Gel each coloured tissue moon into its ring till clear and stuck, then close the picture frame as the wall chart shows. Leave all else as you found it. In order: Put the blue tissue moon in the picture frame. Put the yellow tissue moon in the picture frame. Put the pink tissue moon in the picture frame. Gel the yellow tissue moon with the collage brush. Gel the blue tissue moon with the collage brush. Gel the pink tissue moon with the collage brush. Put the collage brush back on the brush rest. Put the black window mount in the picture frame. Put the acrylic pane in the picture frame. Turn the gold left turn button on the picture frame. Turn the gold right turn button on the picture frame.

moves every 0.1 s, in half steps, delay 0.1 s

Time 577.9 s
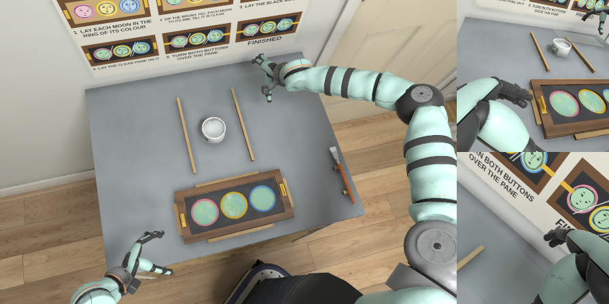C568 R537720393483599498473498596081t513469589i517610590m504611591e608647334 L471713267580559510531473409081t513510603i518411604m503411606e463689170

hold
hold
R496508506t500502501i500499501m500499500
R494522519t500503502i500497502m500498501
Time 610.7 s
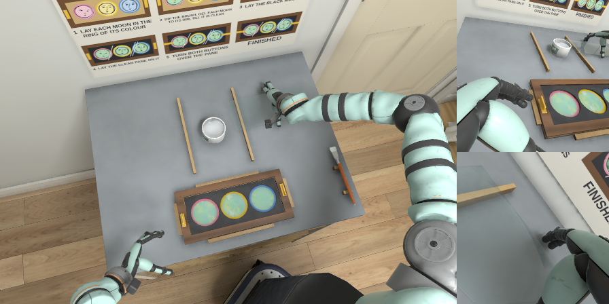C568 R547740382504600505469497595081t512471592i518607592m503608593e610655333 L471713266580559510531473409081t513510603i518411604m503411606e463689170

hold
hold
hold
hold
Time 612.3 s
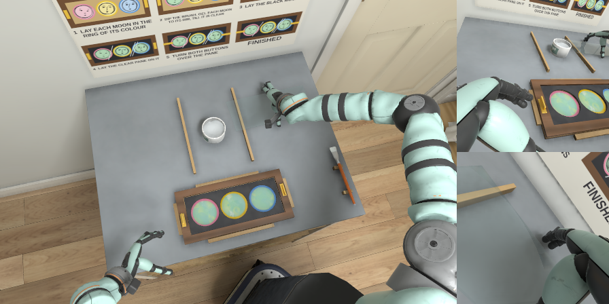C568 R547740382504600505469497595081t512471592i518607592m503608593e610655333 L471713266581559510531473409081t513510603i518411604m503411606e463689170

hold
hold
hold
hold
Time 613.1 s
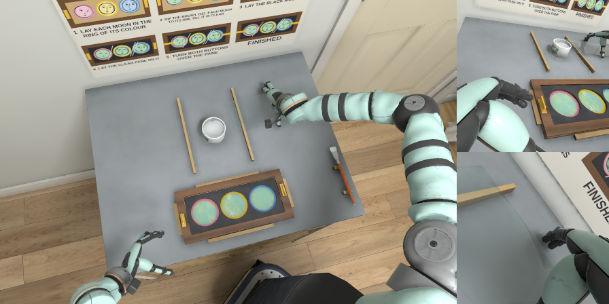C568 R547740382504600505469497595081t512471592i518607592m503608593e610655333 L471713266581559510531473409081t513510603i518411604m503411606e463689170

hold
hold
hold
Rt500506505i500494505m501495505
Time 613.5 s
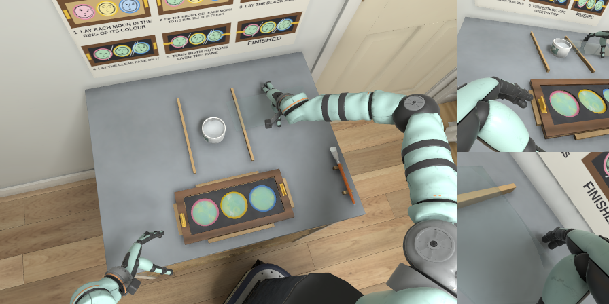C568 R547740382504600505469497595081t512471592i518607592m503608593e610655333 L471713266581559510531473409081t513510603i518411604m503411606e463689170

R499494498t500511508i500488509m501489509
R499494498502500499500t500511507i500487508m500489508
Rt501500500i500491505m500488507
Rt501497497i500497501m500501498
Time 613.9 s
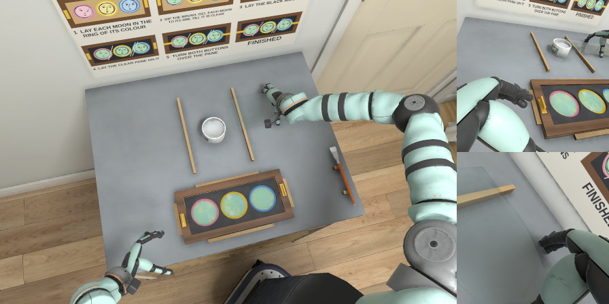C568 R547739382504600505469496595081t512477596i518598599m504598601e610655333 L471713266580559510531473409081t513510603i518411604m503411606e463689170

Rt500502500i500496501m500502497
Rt499506503i500497501m500503497
Rt499509504i500495502m500497501
Rt499508504i500494503m500496502
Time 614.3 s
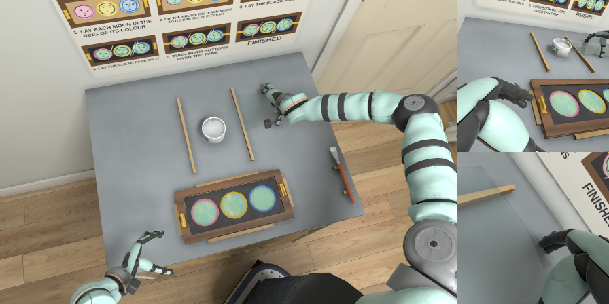C568 R547740382504600505469496595081t513479597i518598599m504599599e610655333 L471713266581559510531473409081t513510603i518411604m503411606e463689170

Rt500507503i500491504m500495502
Rt500508504i500490505m500496502
Rt500509504i500489505m500495502
Rt500510504i500488505
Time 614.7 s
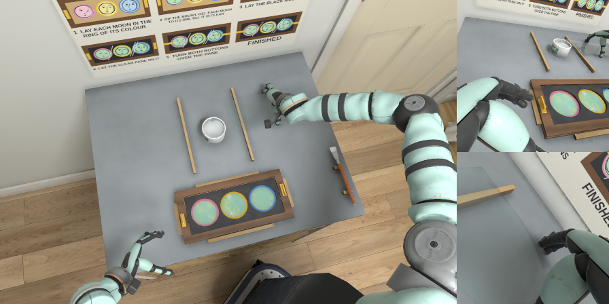C568 R547739382504600506469496595081t513480598i518598600m504597600e610655333 L471713266581559510531473409081t513510603i518411604m503411606e463689170

hold
hold
hold
hold
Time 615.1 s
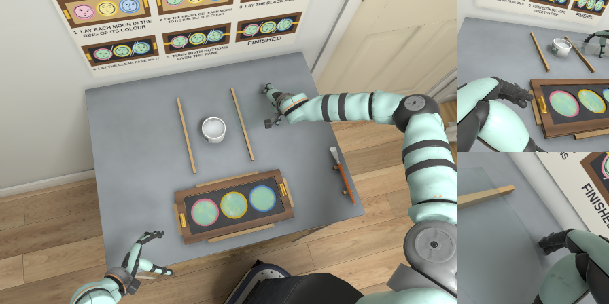C568 R547739382504600506469496595081t513480598i518598600m504597601e610655333 L471713266581559510531473409081t513510603i518411604m503411606e463689170

hold
hold
hold
hold
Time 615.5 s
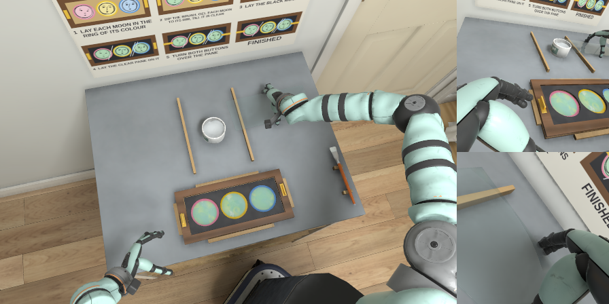C568 R547739382504600506469496595081t513480598i518598600m504597601e610655333 L471713266581559510531473409081t513510603i518411604m503411606e463689170

hold
hold
hold
hold
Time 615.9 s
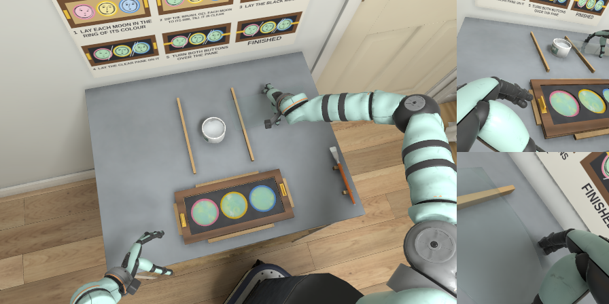C568 R547739382504600506469496595081t513480598i518598600m504597601e610655333 L471713266581559510531473409081t513510603i518411604m503411606e463689170

hold
hold
hold
hold
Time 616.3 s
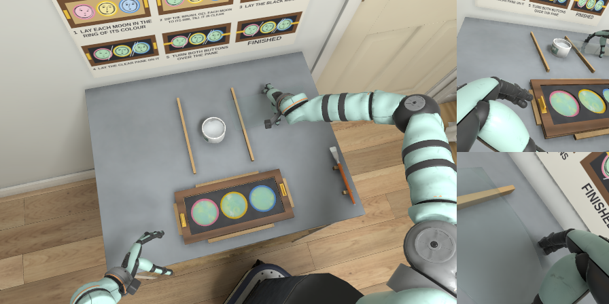C568 R547739382504600506469496595081t513480598i518598600m504597601e610655333 L471713266581559510531473409081t513510603i518411604m503411606e463689170

hold
hold
hold
hold
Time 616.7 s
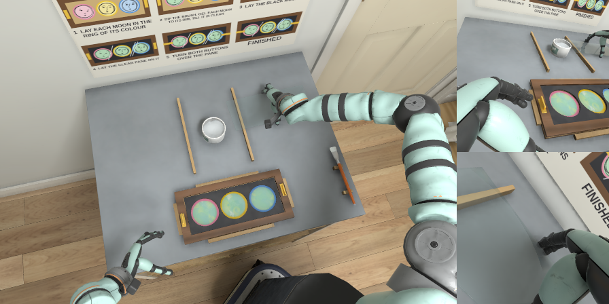C568 R547739382504600506469496595081t513480598i518598600m504597601e610655333 L471713266581559510531473409081t513510603i518411604m503411606e463689170

hold
hold
hold
hold
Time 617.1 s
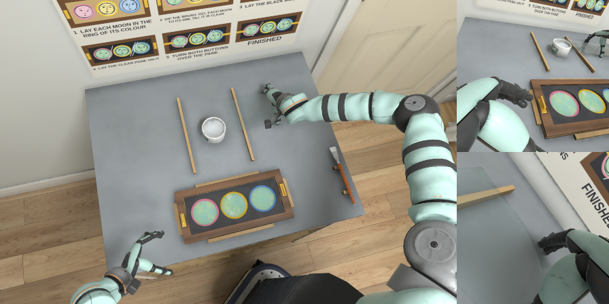C568 R547739382504600506469496595081t513480598i518598600m504597601e610655333 L471713266581559510531473409081t513510603i518411604m503411606e463689170

Rt499510504i500489504m500494502
hold
hold
hold
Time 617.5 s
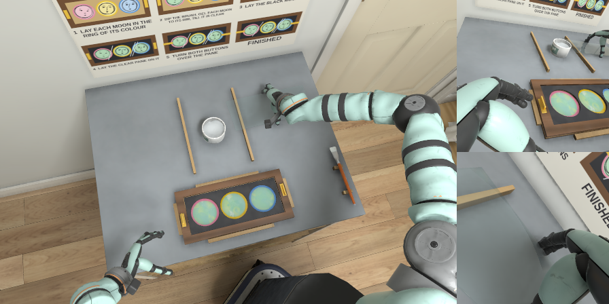C568 R547739382504600506469496595081t512480598i518597600m504597601e610655333 L471713266581559510531473409081t513510603i518411604m503411606e463689170

hold
hold
R502500499
hold
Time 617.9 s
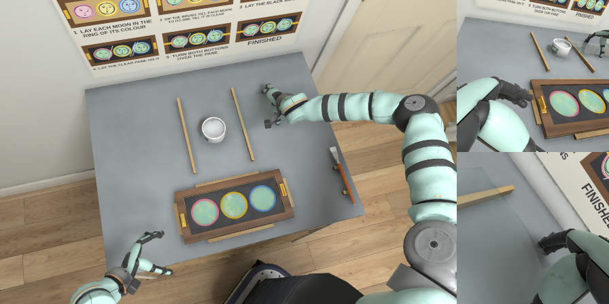C568 R547739382504600506469496595081t512480598i518597600m504597601e610655333 L471713266581559510531473409081t513510603i518411604m503411606e463689170

hold
hold
hold
hold
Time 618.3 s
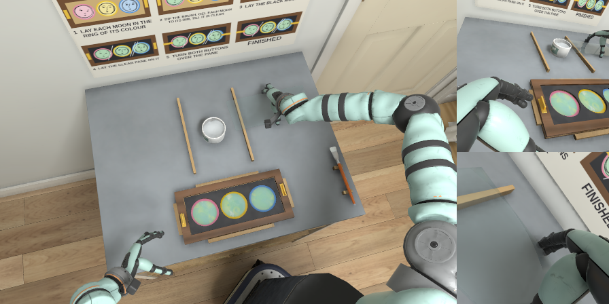C568 R547739382504600506469496595081t512480598i518597600m504597601e610655333 L471713266581559510531473409081t513510603i518411604m503411606e463689170

hold
hold
hold
hold
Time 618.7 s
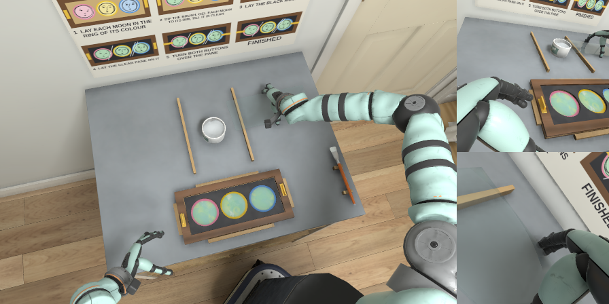C568 R547739382504600506469496595081t512480598i518597600m504597601e610655333 L471713266581559510531473409081t513510603i518411604m503411606e463689170

hold
hold
R502502499495500498500t500508503i500492503m500496501
Rt500506503i500494503m500497501
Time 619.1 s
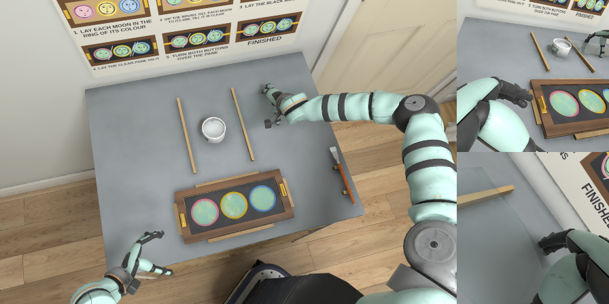C568 R547739382504600504469497595081t512480598i518598600m504597601e610655333 L471713266581559510531473409081t513510603i518411604m503411606e463689170

R502502499497500499500t500505502i500494503
R502502499497500499500m500497501
Rt500504501i500494502m500498500
hold
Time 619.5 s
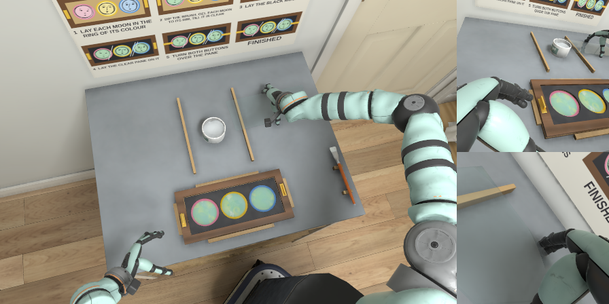C568 R547740382504600503469498595081t513480598i518599599m504597601e609655333 L471713266581559510531473409081t513510603i518411604m503411606e463689170

Rt499503501
Rm500497501
Rt499502500
hold
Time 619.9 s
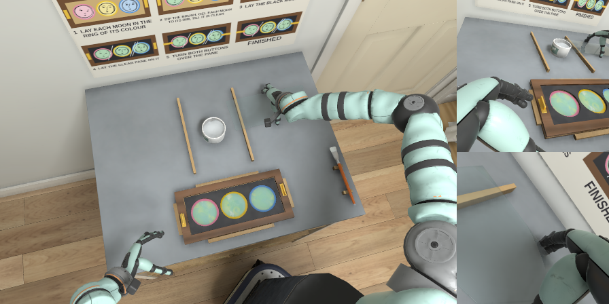C568 R547740382505600503469498595081t513480598i518599599m504598601e609655333 L471713266581559510531473409081t513510603i518411604m503411606e463689170

Rt499501500
hold
hold
hold
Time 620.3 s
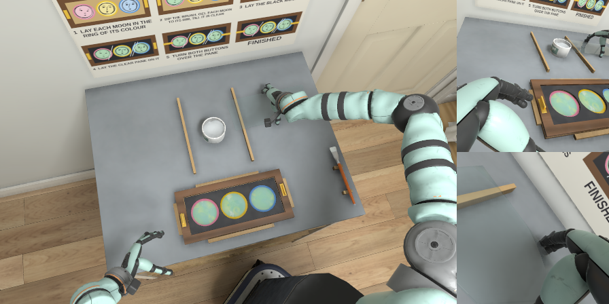C568 R547740382504600503469498595081t513480598i518599599m504598601e609655333 L471713266581559510531473409081t513510603i518411604m503411606e463689170

hold
hold
hold
hold
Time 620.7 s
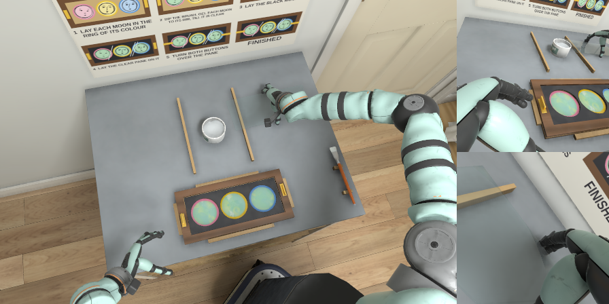C568 R547740382505600503469498595081t513480598i518599599m504598601e609655333 L471713266581559510531473409081t513510603i518411604m503411606e463689170

hold
hold
hold
hold
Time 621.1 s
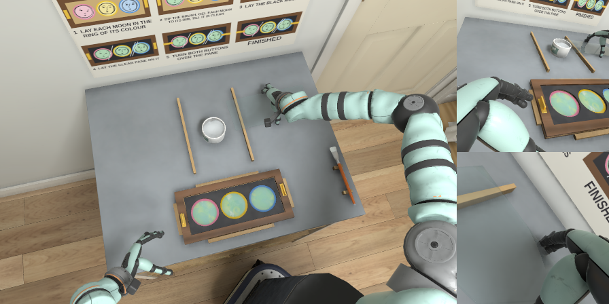C568 R547740382505600503469498595081t513480598i518599599m504598601e609655333 L471713266581559510531473409081t513510603i518411604m503411606e463689170

Rt498504502i500491504m501496502
Rt499508504i500489505m501494502
R502498499t499509504
R501496497
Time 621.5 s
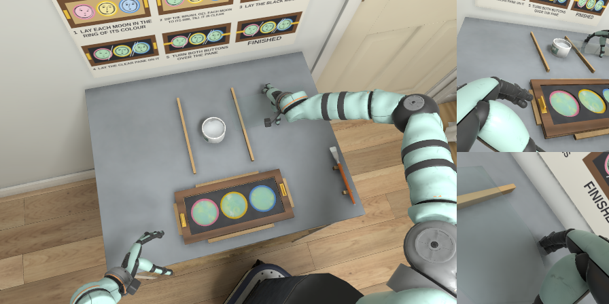C568 R547739382504600503469498595081t512480598i518598600m504597601e609655333 L471713266581559510531473409081t513510603i518411604m503411606e463689170

R503494496m500496501
R503490496
R501486497
R501484497
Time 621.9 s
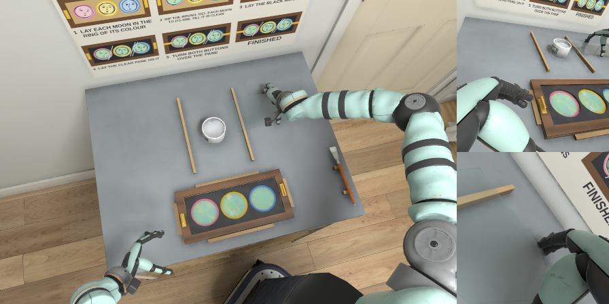C568 R547738382505600503470499595081t511480598i518596601m504596602e610654333 L471713267581559510531473409081t513510603i518411604m503411606e463689170

R501486497t501512504i499490504m500494502
R501490497i499489504m499495502
hold
Rt501498500i500497502m500500501
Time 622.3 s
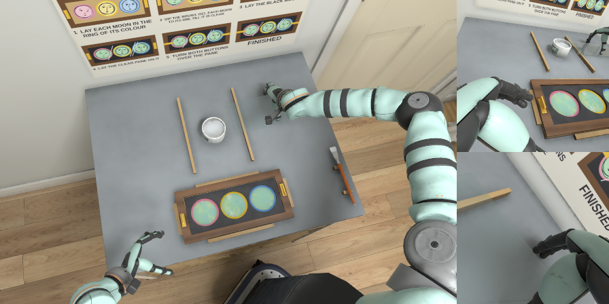C568 R547736382505600502469499595081t512490602i517587605m504590604e610653333 L471713266581559510531473409081t513510603i518411604m503411606e463689170

R501496497t501500501i500496502m500498502
Rt501501501m500497502
hold
Rt500503501i500497501m500497500
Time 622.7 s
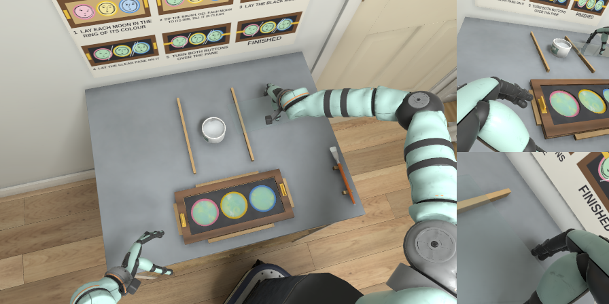C568 R547736382505600502469499595081t513490602i517584606m504588606e611653333 L471713267581559510531473409081t513510603i518411604m503411606e463689170

hold
Rt500501500m500499500
Rt500499500i500499500
Rm500501500
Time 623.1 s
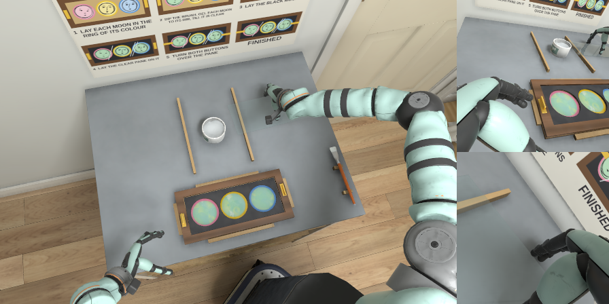C568 R547736382505600503469499595081t513491603i517583606m504586606e611653333 L471713266581559510531473409081t513510603i518411604m503411606e463689170

Rt500498500i501500500
Rt500499499i501502499
Rt500499499
hold
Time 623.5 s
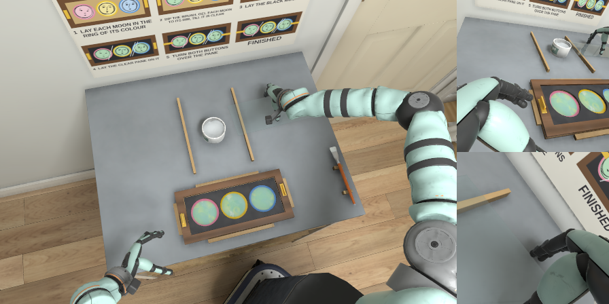C568 R547736382505600503469499595081t512489602i518581607m504586606e611653333 L471713266581559510531473409081t513510603i518411604m503411606e463689170

Rt500499500
Ri500503499
Rm500501500
Rt500499500
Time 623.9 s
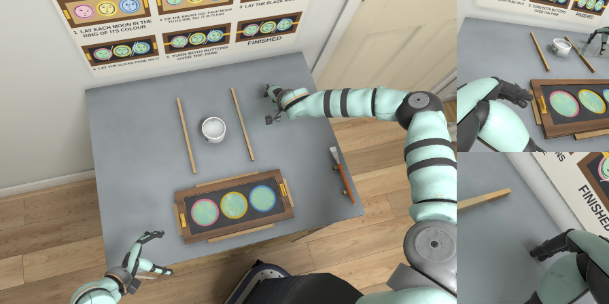C568 R547736382505600502469499595081t512488602i518581607m504587606e611653333 L471713266581559510531473409081t513510603i518411604m503411606e463689170

hold
hold
hold
hold
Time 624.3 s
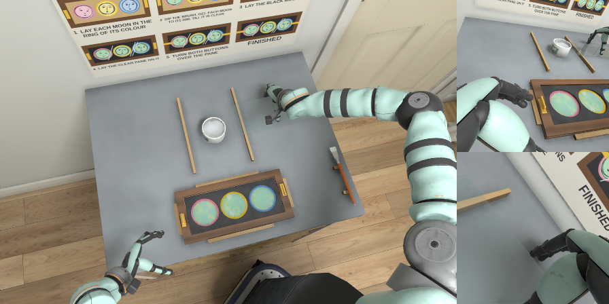C568 R547736382505600502469499595081t512487602i518581607m504587606e611653333 L471713266581559510531473409081t513510603i518411604m503411606e463689170

hold
hold
hold
hold
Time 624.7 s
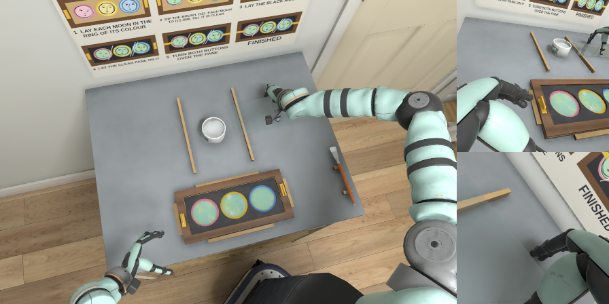C568 R547736382505600502469499595081t512487602i518581607m504587606e611653333 L471713266581559510531473409081t513510603i518411604m503411606e463689170

hold
hold
hold
hold
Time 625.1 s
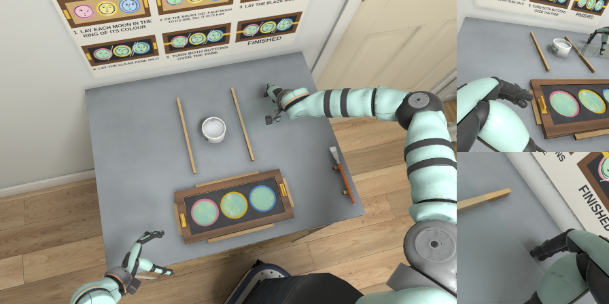C568 R547736382505600502469499595081t512487602i518582606m504587606e611653333 L471713266581559510531473409081t513510603i518411604m503411606e463689170

hold
hold
hold
hold
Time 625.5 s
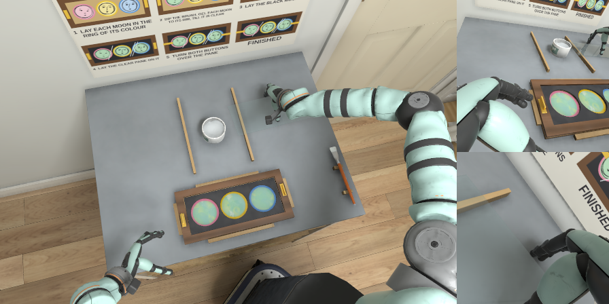C568 R547736382505600502469499595081t512487602i518582606m504587606e611653333 L471713266581559510531473409081t513510603i518411604m503411606e463689170

hold
hold
hold
Ri500508497m500504499
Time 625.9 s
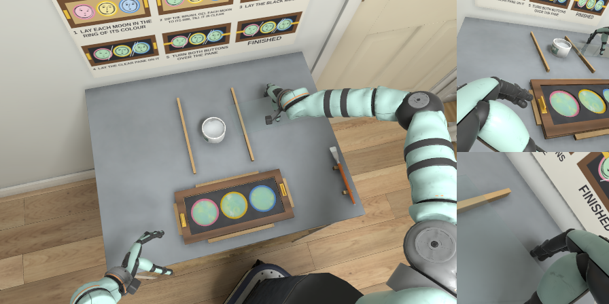C568 R547736382505600502469499595081t512487602i518582606m504587606e611653333 L471713266581559510531473409081t513510603i518411604m503411606e463689170

hold
hold
Rt501501501i500506498
hold
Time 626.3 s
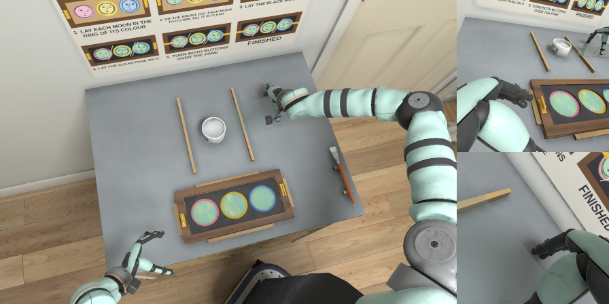C568 R547736382505600502469499595081t512487602i517587605m503591605e611653333 L471713266581559510531473409081t513510603i518411604m503411606e463689170

hold
Rt500501500
hold
hold
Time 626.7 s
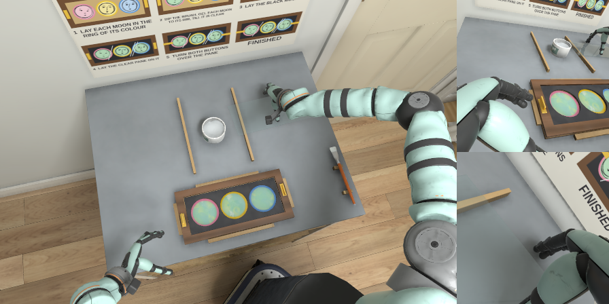C568 R547736382505600502469499595081t513488602i518591604m503591605e611653333 L471713266580559510531473409081t513510603i518411604m503411606e463689170

Rt502501500
hold
Rt501500500
Rt500499500
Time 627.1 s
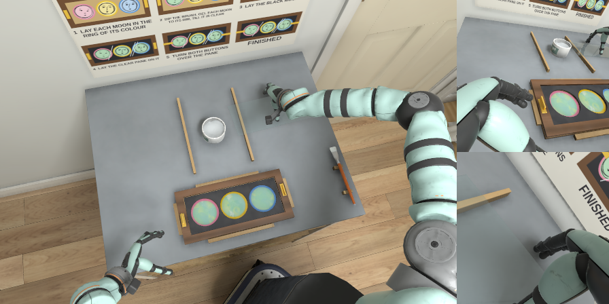C568 R547736382505600502469499595081t513488602i518591604m503591605e611653333 L471713266581559510531473409081t513510603i518411604m503411606e463689170

Rt501498499
Rt501500499
Rt501500499
Rt500501501
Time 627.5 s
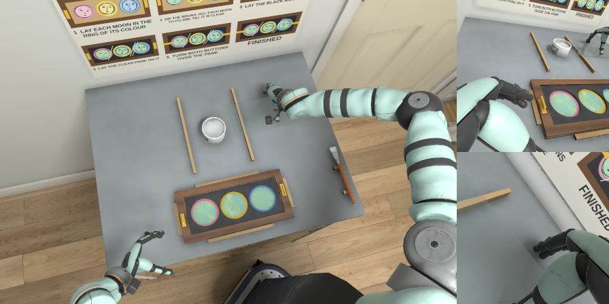C568 R547736382505600502469499595081t514487601i518591604m503591605e611653333 L471713267581559510531473409081t513510603i518411604m503411606e463689170

Rt499501501
Rt496499500
Rt497500500
Rt497501500
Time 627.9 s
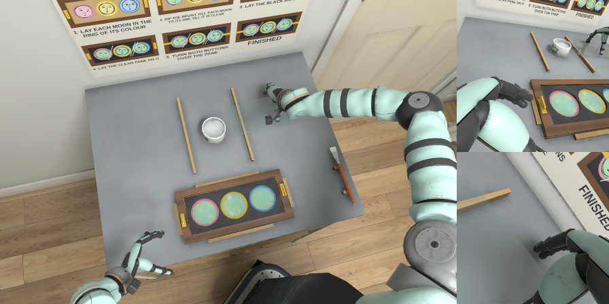C568 R547736382505600502469499595081t512487602i518591604m503591605e611653333 L471713266581559510531473409081t513510603i518411604m503411606e463689170

Rt502501501
hold
hold
hold
